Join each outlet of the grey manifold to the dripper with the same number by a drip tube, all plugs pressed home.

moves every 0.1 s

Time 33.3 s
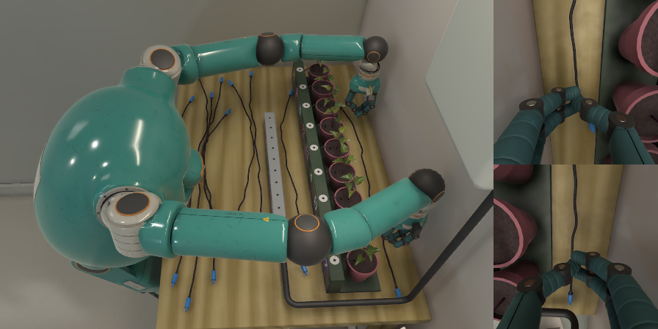C551 R592734379500600500599500516000t500498644i512502646m488502646e526668345 L587733494500600500400500503000t500502644i512498646m488497646e514685509

Rt500498500i500501500m500501500 Li500498500
hold
Rt500499500 Lt500501500i500499500
R500500500
Rt500499500i500501500m500501500 Lt500502501i500498501
Rt500493501i500507501m500507501 Lt500509501i500492501m500493501
Rt500485501i500515501m500514501 Lt500516502i500484502m500485502
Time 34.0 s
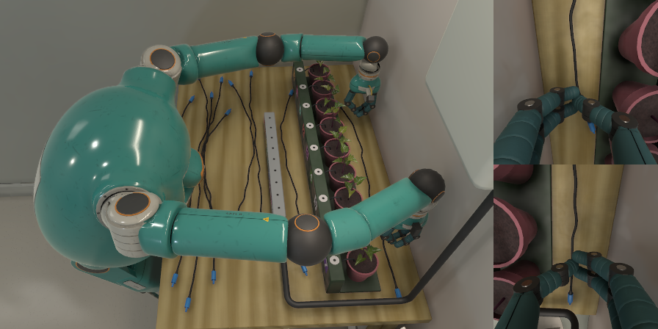C551 R592734379500600500599500516000t500493644i512506646m488506646e526668345 L587734494500600500400500503000t500507644i512494646m488494646e514685509

Rt500483501i500517501m500517501 Lt500519502i500482502m500482502
Rt500488501
Ri500506500 Lt500506500i500494500m500494499
Rm500502500 Lt500501500m500498499
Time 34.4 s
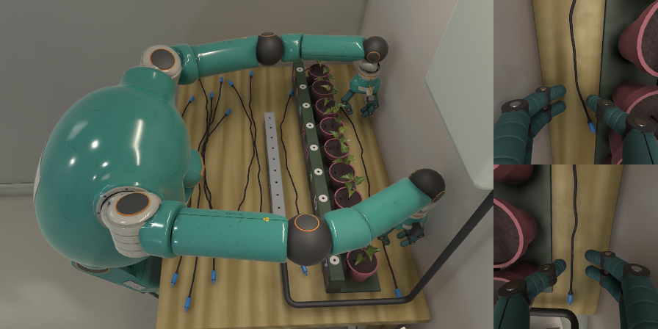C551 R592734379500600500599500516023t500479645i512520647m488520647e526668345 L587734494500600500400500503025t500522645i512480647m488480647e514685509

Rt500500501 Lm500500499
R500501498t500501500 L500501503500499500500i500501500
R500501493499501500500 L498501509501497500500t500499500
R501502486499502500500i500499500m500499500 L497502516502494500500m500501500
R501502480498503499500e498496489 L496503521502491500500
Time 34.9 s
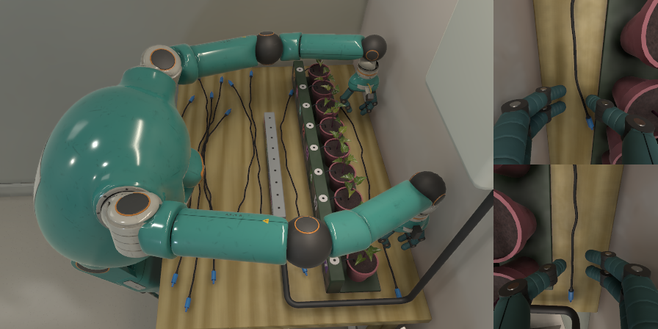C551 R592735376500600499599500515023t500479645i512520647m488520647e526668343 L586734498500600501400500498024t500521645i512480647m488480646e513685510

R501503476498504499500e498496487 L495504524502490500500t500499500
R501502476498505500500 L495503523502491500500
R501503476497504500500 L496503519502492500500
R502502478497503499500 L498502515502494500500
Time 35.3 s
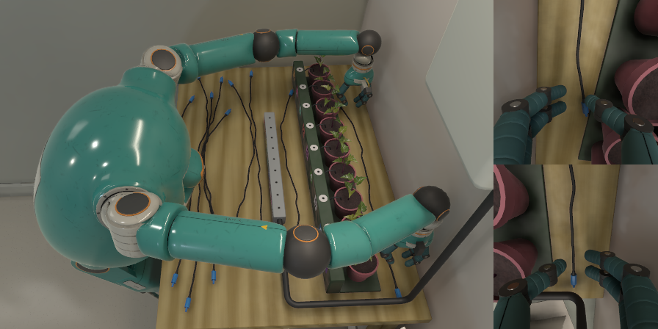C551 R592736365500600495600500508023t500479645i512519647m488519647e525667338 L584735508500600504401500484023t500520645i512480647m488481646e510686515

R501503483498503500500 L498502510501496500500
R501502487499503500500
R501501491
R500500496
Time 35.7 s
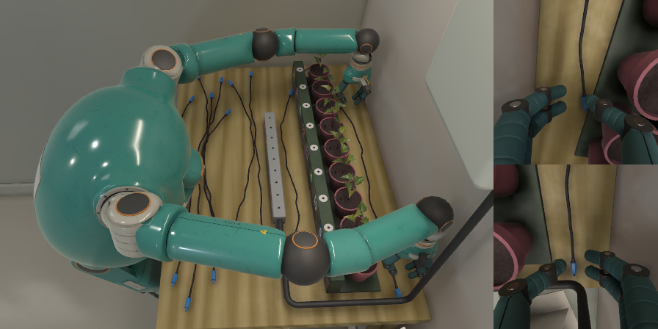C551 R593737359501600493600500504023t500479645i512519647m488519647e524667335 L584736510500600505402501480023t500520645i512480647m488481646e510686516

hold
hold
R500508501 L499507499
R500516501 L498515498
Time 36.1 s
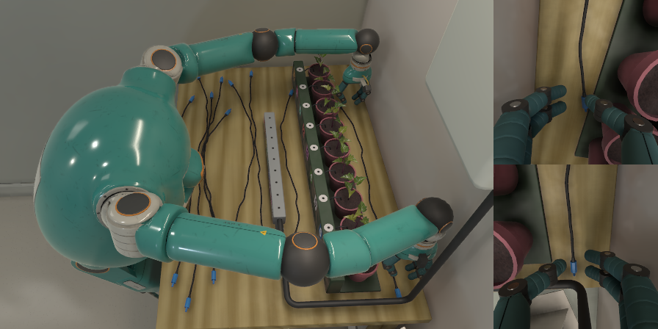C551 R593737359501600493600500505023t500479645i512519647m488519647e524668335 L584736510500600505402501480023t500520645i512480647m488481646e510687516

R500519500 L498519498
R500517500499501500500 L500517499
R500515500 L500515499
R500513500500500500500 L500513500
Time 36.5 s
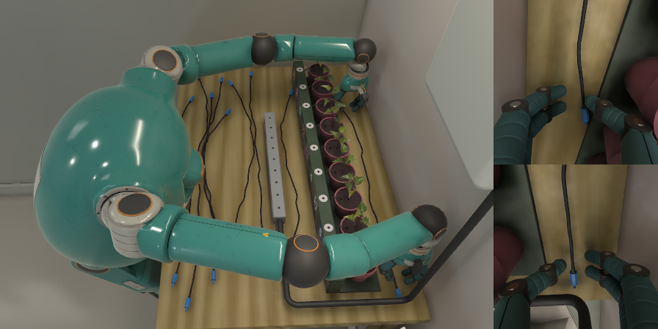C551 R593746359500600492600500504023t500479645i512519647m488519647e525672336 L583744510499600505402500480022t500520645i512480647m488481646e509690516

R500511501 L503509500t500500501i500501500
R500509501t500504500i500496500m500496500 L506506500501500499500t500497501i500505500m500504501
R500507500i500496500m500495500 L506507500t500496500i500505500m500504500
R500508500t500504500m500495500 L505510500t500495500i500505500m500505500
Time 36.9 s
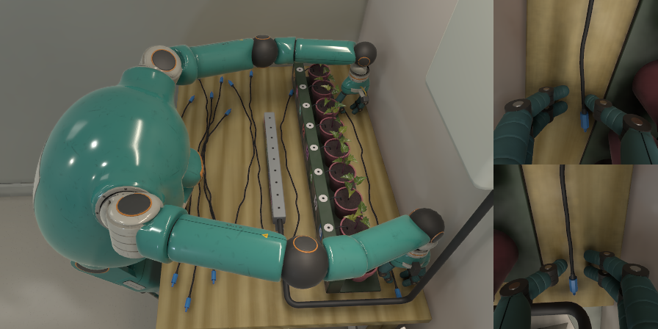C551 R593748359501600493600499504019t500481645i512518646m488517647e525674336 L585746510500600506402501481019t500520646i512484647m488483647e510691513

R500509500t500505500i500495500m500495500 Lt500494500i500505500m500506500
Rm500495500 Li500505500
Ri500496500m500495500 Li500505500m500505500
Rt500505500i500496500m500495500 Lt500493500i500505500m500506500
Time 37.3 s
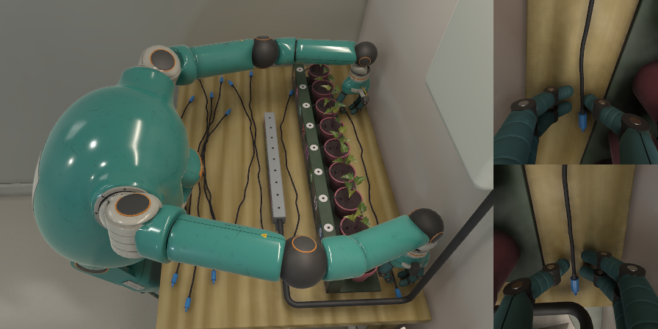C551 R592748359501600493600499504013t500483645i512515646m488512647e525674336 L585746510500600505402501481013t500519646i512489647m488488647e511691512

Ri500496500m500494500 Lt500493499i500505500m500506500
Rt500505500i500496501m500494500 Li500505500m500506500
Rt500505500i500496501 L504511501t500493499i500505500m500506500
Rt500506500i500496501m500494500 Li500505500m500506499
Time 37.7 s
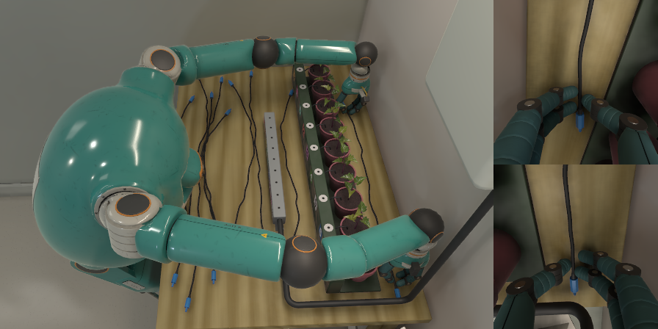C551 R592748359501600493600500504005t500486646i512510647m488505647e525674337 L585746509500600505402501481003t500516646i512495647m488495647e511691512

Rt500506500i500495500 Lt500494499i500505500
R501509500t500506500i500495500 L502510501
R501505502t500507499i500494500 L502506499t500493500
R501500504t500502499i500494500 L502501498
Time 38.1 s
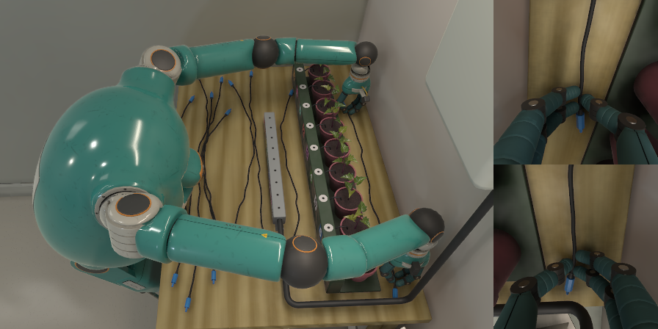C551 R592747359500600493600500504000t500488647i512507647m488504648e525674336 L585746509500600505402501480000t500515646i512497647m488497647e511691512

R501494507i500493499 L502495499t500497499i500502499
R500486508t500510496i500494497m500492496 L501487501t500486494i500511495m500511495
R500474508t500521490i500487493m500484492 L500474504t500476487i500519490m500519490
R499470506t500530483i500481488m500477487 L500469504t500470482i500524486m500524486
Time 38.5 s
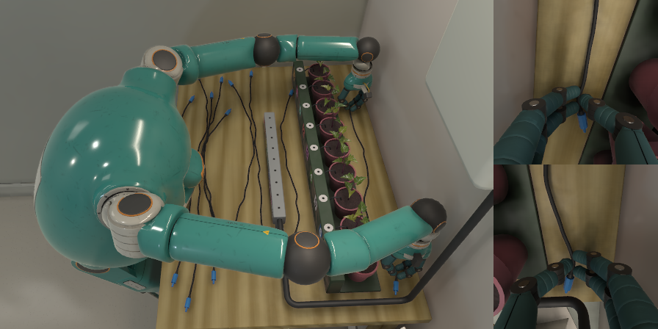C551 R593741363501600493600500504000t500489647i512504647m488503648e525670337 L586740510500600506402501481000t500512646i512498647m488498647e511688513

R499480503t500531481i500479487m500475485 L500481502
L500495501
Rt500529482m500477486
Ri500481489 Lm500520488
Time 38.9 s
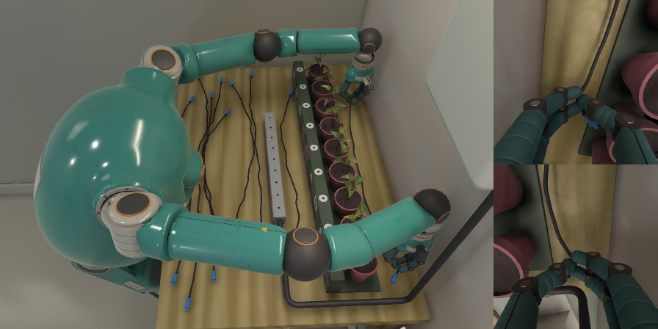C551 R592736363501600493600500504000t500491646i512502646m488501647e525667337 L586735510500600506402501481000t500511646i512499647m488501646e511685514

hold
hold
hold
hold
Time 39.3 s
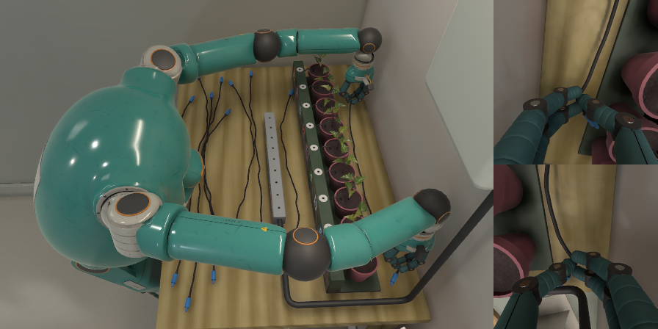C551 R592736363501600493600500504000t500491646i512502646m488501647e524667337 L585735511500600506402501480000t500511646i512499647m488502646e511685514

Lt500477487i500518490m500515491
R500501500 Lt500483491i500513493m500511494
Lt500486494i500511495m500508496
hold
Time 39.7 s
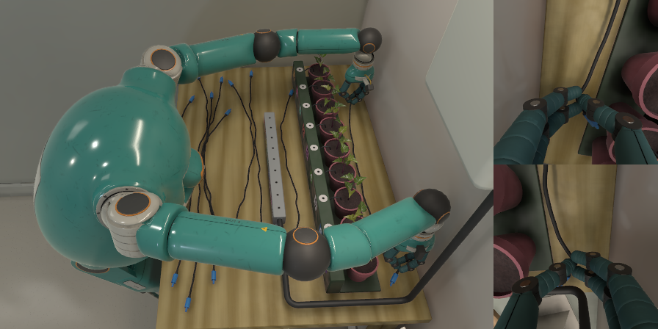C551 R592736363501600493600500504000t500491646i512502646m488501647e525667337 L586735511500600506402501480000t500511646i512499647m488502646e511685513

L500501500
hold
hold
hold
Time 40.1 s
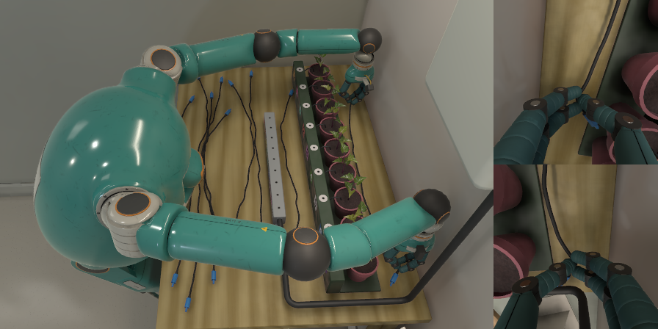C551 R592736363501600493600500504000t500491646i512502646m488501647e525667337 L586735511500600506402501481000t500511646i512499647m488502646e511686513

R499491500500500498500 L499491500500500498500
R499480500500500495500 L499481500500500495500
R498469500501500492500 L498470500500500492500e488489520
R498464500501500490500 L498464500500500490500
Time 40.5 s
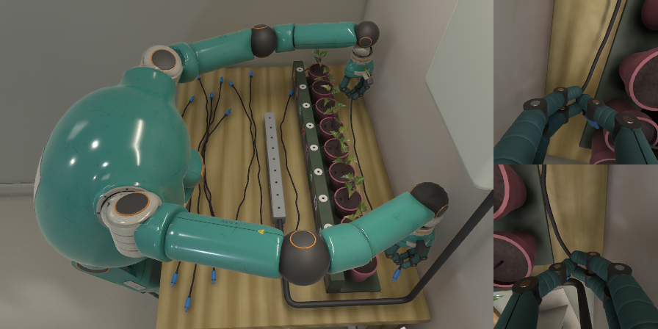C551 R592731364506600493600495504000t500491646i512502646m488501647e522662332 L585730511505600506402506481000t500511646i512499647m488502646e508683519

R497458500501500489500e486471479 L498458500500500489500
R496457500500500488500 L497458500500500489500
R495457499500500488500 L495457500500500488500
R493457499501500489500 L493458499501500488500
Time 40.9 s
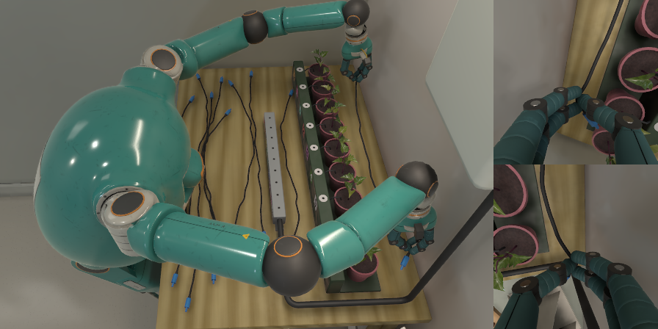C551 R591710363525597494597475504000t500491646i512502646m488501647e516650323 L584709511525597506405525481000t500511646i512499647m488502646e502678527

R490458499501500489500 L490459499501500489500
R488461499500500489500 L488462499500500489500
R485468500500500490500 L485469499500500490500
R484476500500500492500 L484476499500500492500
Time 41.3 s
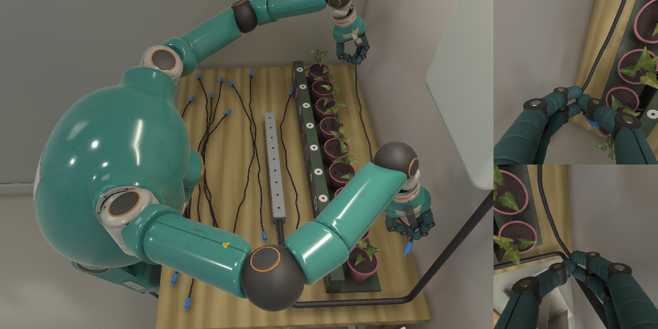C551 R586693363541591494591459504000t500491646i512502646m488501647e508643315 L579693510541591507411541481000t500511646i512499647m488502646e495674534

R485485499501500494500e485490487 L485485500500500494500e484493513
R487491499501500496500 L487492500500500496500
R491496499 L492496499
hold
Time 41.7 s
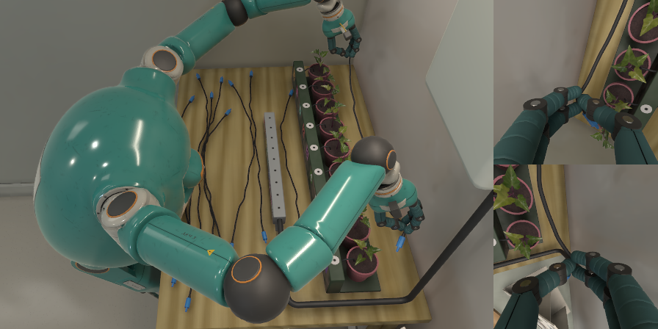C551 R581688363547588495588453503000t500491646i512502646m488501647e503640311 L574688510547588507414547481000t500511646i512499647m488502646e489672539

hold
hold
hold
hold
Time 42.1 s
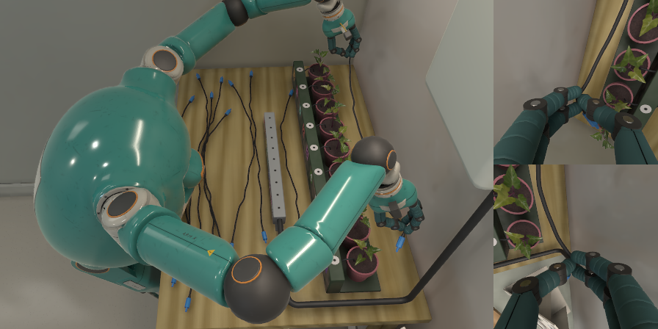C551 R581688363547588495588453503000t500491646i512502646m488501647e503640311 L574688510547588507414547481000t500511646i512499647m488502646e489672539

hold
L501500501
hold
hold
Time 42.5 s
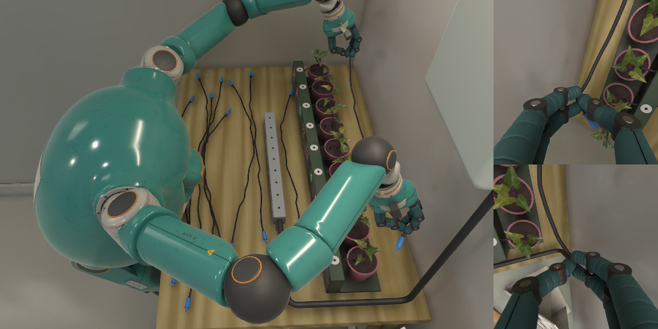C551 R581688363547588495588453503000t500491646i512502646m488501647e503640311 L574688510546588507414547481000t500511646i512499647m488502646e489672539

hold
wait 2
B495499500
B484497500
B469493500
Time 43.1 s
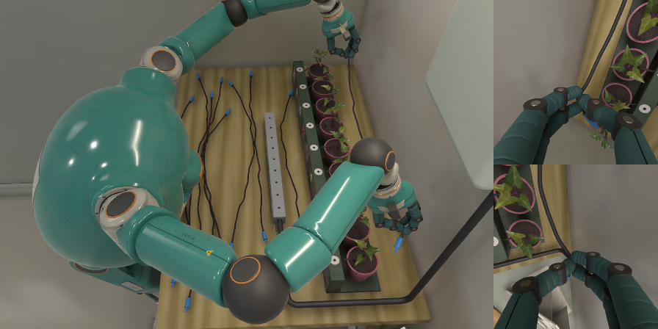C551 R579689363546588495589454503000t500491646i512502646m488501647e500640310 L572689510546588507414547481000t500511646i512499647m488502646e487672538

R496497499500500499500 B456490500
L495496498 B448488501
B444488501
B444488500
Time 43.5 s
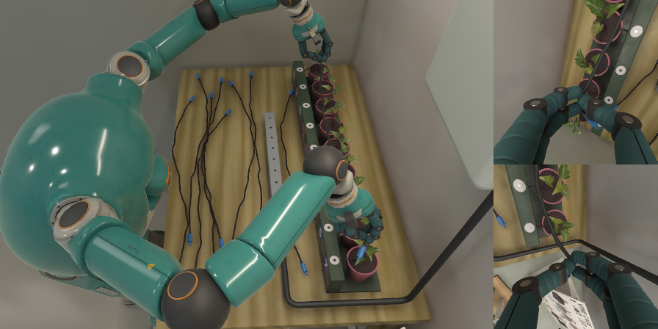C551 R557688357547588495588453504000t500491646i512502646m488501647e479640304 L550688504546588507414547480000t500511646i512499647m488502646e465672532

B448489500
B456490501
R501501500 B467493501
L503502501500500500500 B481496500
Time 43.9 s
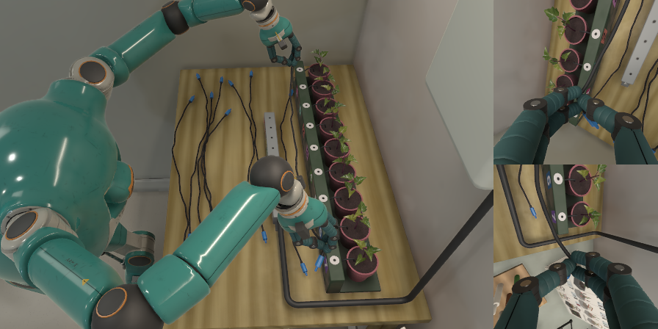C551 R536687352547588495588453504000t500491646i512502646m488501647e460640299 L529687499547588508414547480000t500511646i512499647m488502646e445672527

hold
hold
hold
hold
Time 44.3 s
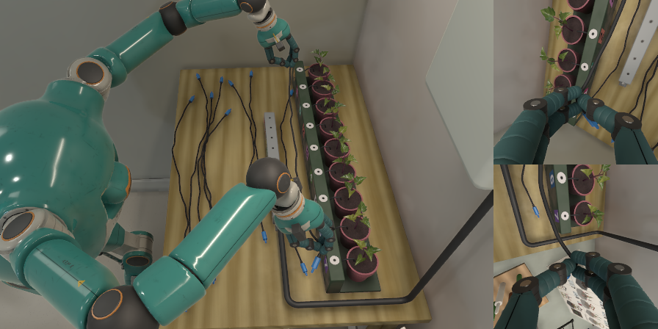C551 R536688352547588495588453504000t500491646i512502646m488501647e458640299 L529688499547588508414547480000t500511646i512499647m488502646e444672527

hold
hold
hold
hold
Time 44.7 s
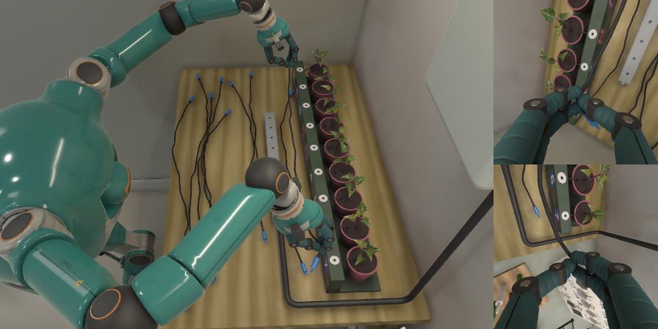C551 R536688352547588495588453504000t500491646i512502646m488501647e458640299 L529688499547588508414547480000t500511646i512499647m488502646e444672527

hold
hold
hold
R490501500500499503500 L490501499504500500500
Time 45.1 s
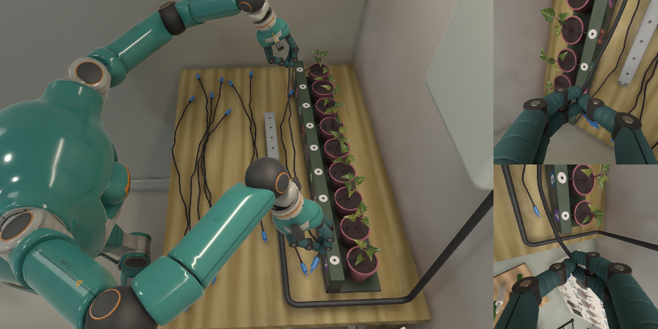C551 R536688352547588495588453504000t500491646i512502646m488501647e458640299 L528688499547588508414547480000t500511646i512499647m488502646e444672527

R479502499500497506500 L479503498508500501500
R469507499500495509500 L469507496511501503500
R464515500500493512500 L463514494513504506500
R463525500499492513500 L462525492512509510500t500485493i500512494m500509495
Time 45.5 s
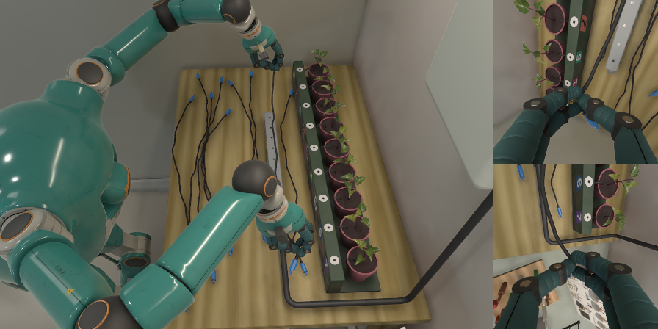C551 R523691352536593498593465510000t500491646i512502646m488501647e455641295 L516691497544588520412546490000t500511646i512499647m488502646e439671530

R464534502499491512500 L464533491509512514500t500482491i500514493m500511494
R468540503499492511500e498507494 L468538491505513516500t500479489i500516491m500514492
R473543503498493510500 L473541492501513516500t500477487i500518490m500516491
R477545503498493510500 L478544492497512516500t500478488i500517490m500515492
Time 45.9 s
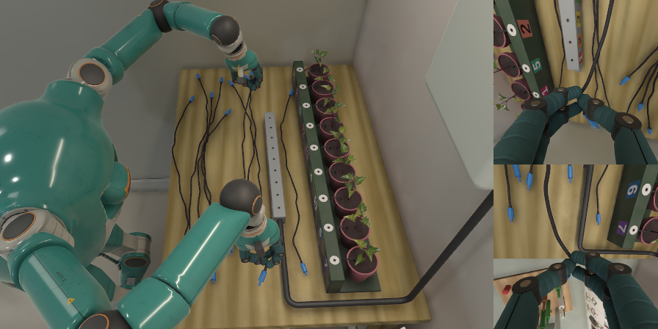C551 R510706352522598500596479521000t500491646i512502646m488501647e454644292 L503705494530593523405529509000t500511646i512499647m488502646e435674533

R481548503499494510500 L481546493494510516500t500484492i500513494m500510495
R486548502500496510500 L486547495491507515500t500486494i500511495m500508496
R490545501500497509500 L491545497490505514500e496514502
R494539501500498507500 L495539499490502511500
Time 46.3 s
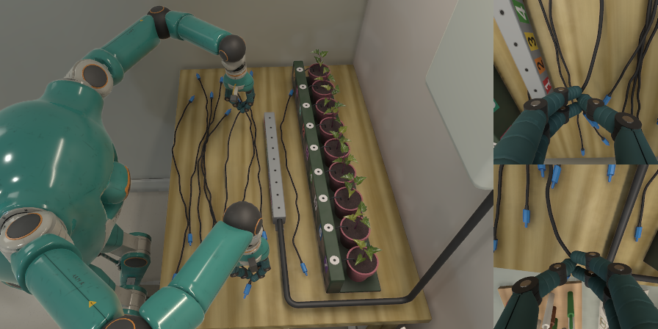C551 R501729353506600499596495529000t500491646i512502645m488501647e459652293 L494728491508599508403506522000t500511646i512500647m488502646e433680534

R498533501501499506500 L498533500492500508500t500486493
R499528500e507509505 L499528500495500505500
R500523500500500501500e506507503 L500523500
R500517500e503506502 L500518500
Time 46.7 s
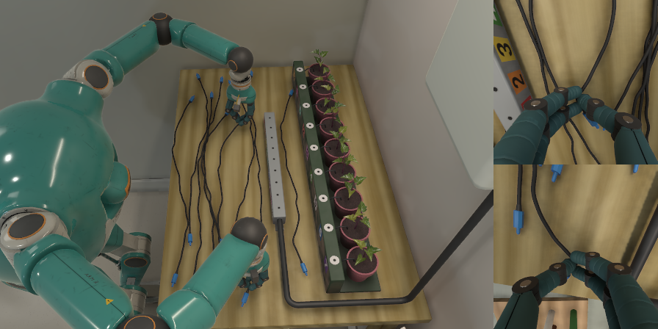C551 R500741354500600500595500530000t500491646i512502645m488501647e463657295 L494740491499600500402499522000t500511646i512500647m488502646e432686534

R500514500 L500514500
R500509500 L500509500
R500505500t500528483 L500505500i500510495
Rt500519488i500490493m500486491 L500502500t500492496i500504497m500501498
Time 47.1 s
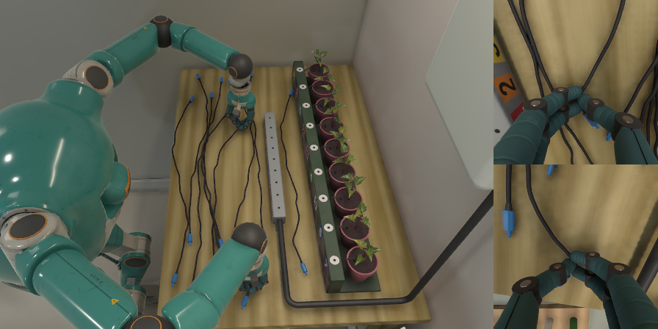C551 R500746354500600500595500530000t500491646i512502645m488501647e463659295 L494745491500600500402500522000t500511646i512500647m488502646e432688534

Rt500502496i500505499m500504497 Lt500501498i500491499m500489500
R500500500t500490499i500516501m500516499 Lt500508500i500483500m500480501
Rt500487501i500518502m500518500 Lt500511500i500482500m500479501
Rt500486502i500518502m500518501 Lt500509501i500485500m500481501
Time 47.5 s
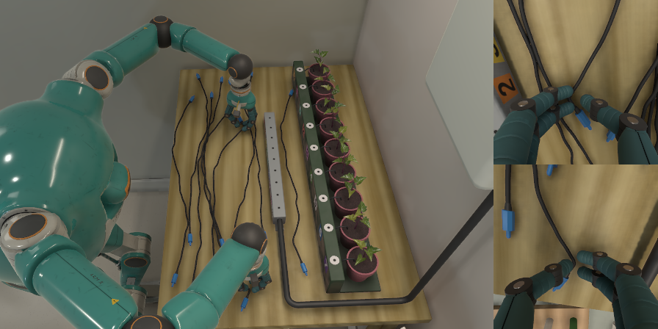C551 R500746354500600500595500530011t500485644i512513646m488513645e463659295 L493745491500600500402500522013t500517645i512485647m488488646e432688534

Rt500494501i500507501m500508501 Lt500504500i500490499m500486501
Rt500499501m500502501 Lm500490501
R500499500t500501500i500498500 L500498500
R500491500m500498500 L500491500i500502499
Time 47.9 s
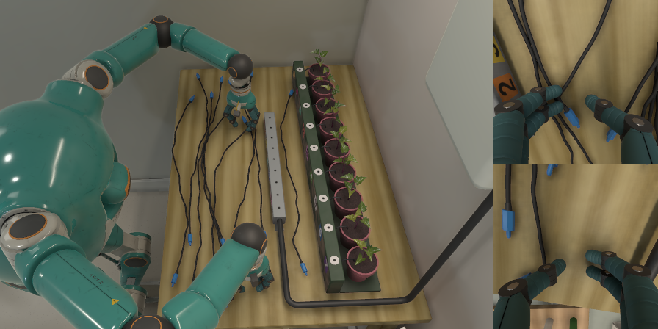C551 R500746354500600500595500530024t500479646i512520647m488520647e463659295 L493745491500600500402500522028t500521645i512474646m488476646e432687534

R500482500t500501500 L500482500i500504500m500498501
R500471500 L500471500i500505500m500500501
R500465500 L500465500i500506500m500501501
R500476500 L500476500i500505500m500504500
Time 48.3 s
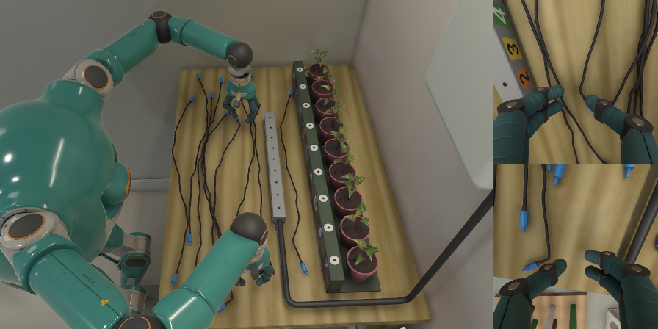C551 R500735354500600500595500530022t500480646i512519646m488519647e461654294 L494734491500600500402500522027t500521645i512478646m488475647e433683534

R499492500 Lm500505500
L501500500
hold
hold
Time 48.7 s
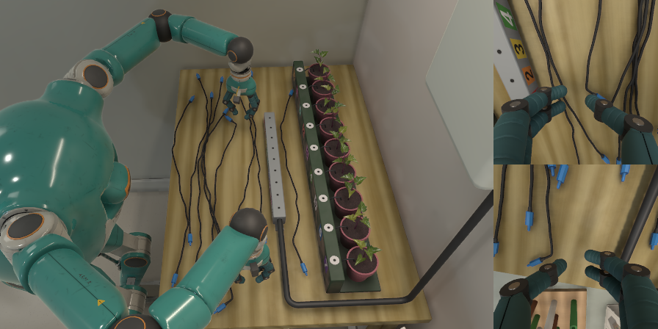C551 R500732354500600500595500530022t500480646i512519646m488519647e460654294 L494732491500600500402500522023t500521645i512481646m488480647e433682534

hold
R501500500
hold
hold
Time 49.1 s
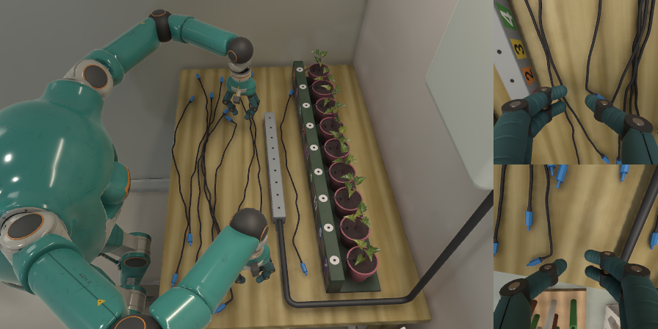C551 R500732354500600500595500530022t500480646i512519646m488519647e461654294 L494732491500600500402500522023t500521645i512481646m488480647e433682534

L500500499
hold
hold
Lt500502501i500497501m500498500
Lt500515505i500484504m500485504
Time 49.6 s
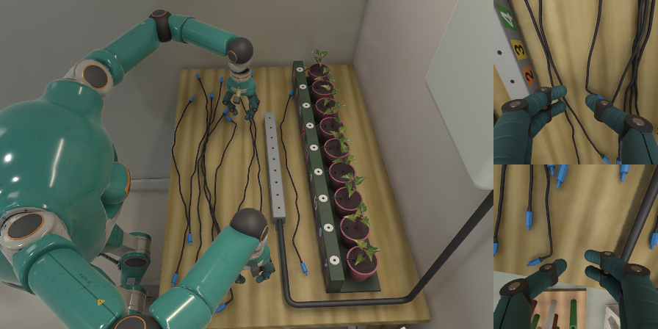C551 R500732354500600500595500530022t500480646i512519646m488519647e461654294 L494732490500600500402500522025t500522646i512480647m488479647e433682534

Lt500535505i500469504m500470504
Lt500543501i500454500m500455500
Lt500537496i500463497m500463497
Lt500522495i500473495m500473495
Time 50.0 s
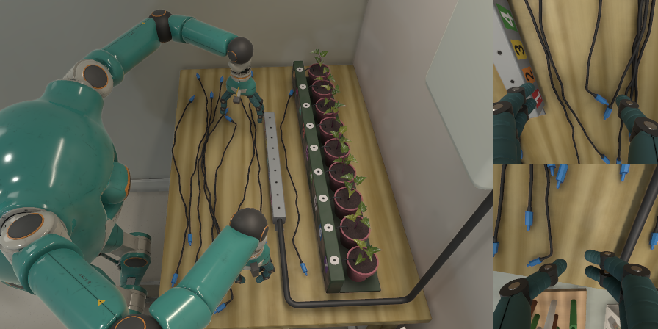C551 R500732354500600500595500530022t500480646i512519646m488519647e461654294 L494732490500600500402500522114t500566648i512435649m488435649e433682534

Lt500514496
hold
hold
Lt500501500
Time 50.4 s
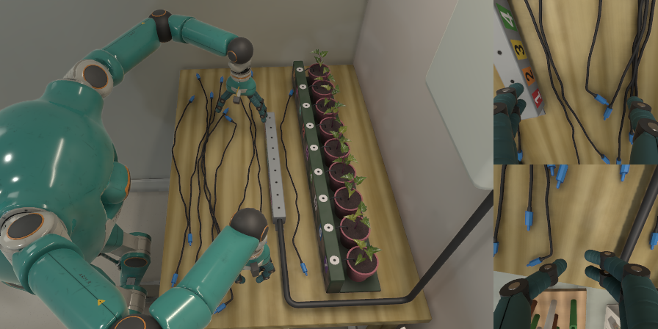C551 R500732354500600500595500530022t500480646i512519646m488519647e461654294 L494732490500600500402500522126t500576645i512426646m488426647e433682534

Rt500495502i500504502m500504502 Lt500499500
Rt500480505i500519505m500519505
Rt500461504i500539504m500534504
Rt500455499i500545499m500546499
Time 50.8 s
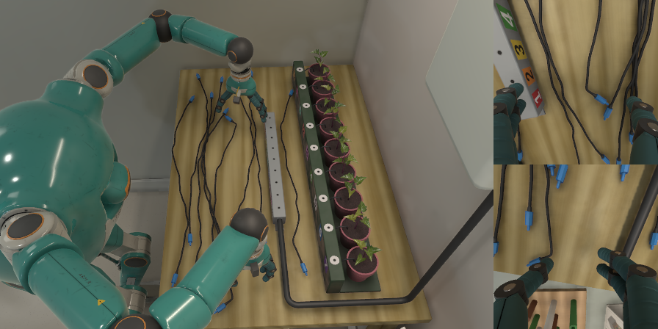C551 R500732354500600500595500530074t500453651i512545652m488543652e461654294 L494732491500600500402500522126t500575645i512426646m488426647e433682534

Rt500463495i500534496
Rt500480495i500521495m500524495
Rt500491497
Rm500505498
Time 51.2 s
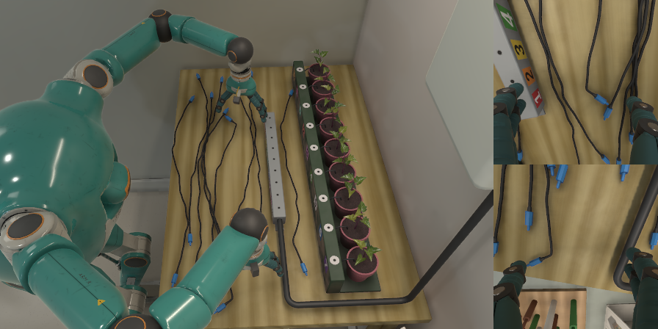C551 R500732354500600500595500530126t500426646i512572647m488572647e461654294 L494732491500600500402500522126t500575645i512426646m488426647e433682534

Rt500501499i500500499m500500499
R500493505499501497500t500510500i500491500m500491500 L502496502501501501500
R500484512499503494500t500512500i500489500m500488500 L503490504501501503500
R500476524498504492500t500511500i500489500m500489500 L506487508
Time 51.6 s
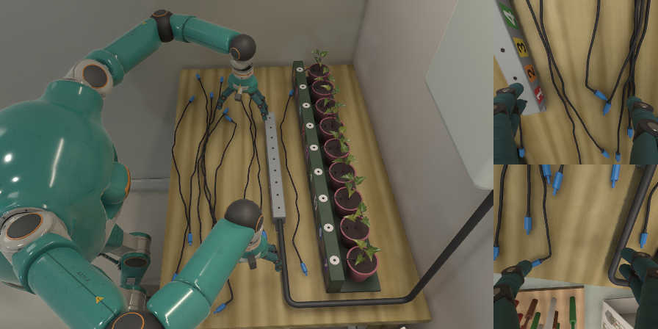C551 R501728357506600498596495527111t500436646i512563647m488563647e461652295 L495729492497600501403497522126t500575645i512426646m488426647e434682533

R501472536497505492500t500508499i500490499m500490499e513481527 L509488512499498501500
R502469546496505493500t500506499i500490499m500489499e517477538 L511490517498495499500
R502468551496505495500t500505500i500489500m500489500 L514493520497493498500
R501468553497506496500t500506500i500488499m500488499 L516494522496492497500
